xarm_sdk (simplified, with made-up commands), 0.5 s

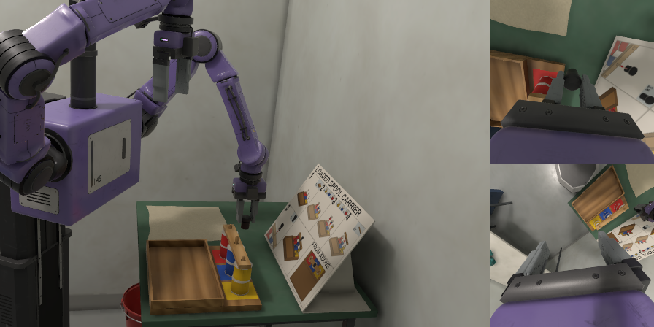R 338 -117 1355, 0 0 -100, 0 100 0, 94. L 421 301 912, 1 0 -100, 87 50 1, 32. Base. Camera 769 -1071 1569, -25 91 -32, 95 29 10
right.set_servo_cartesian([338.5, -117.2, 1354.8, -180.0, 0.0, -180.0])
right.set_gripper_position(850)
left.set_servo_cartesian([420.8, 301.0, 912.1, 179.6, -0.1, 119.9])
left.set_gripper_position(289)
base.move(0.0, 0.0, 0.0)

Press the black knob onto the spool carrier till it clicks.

right.set_servo_cartesian([338.7, -117.2, 1354.8, -180.0, 0.0, -180.0])
left.set_servo_cartesian([437.9, 191.2, 998.1, 179.9, -0.1, 119.9])
left.set_gripper_position(192)
base.move(0.1, 0.0, 0.0)
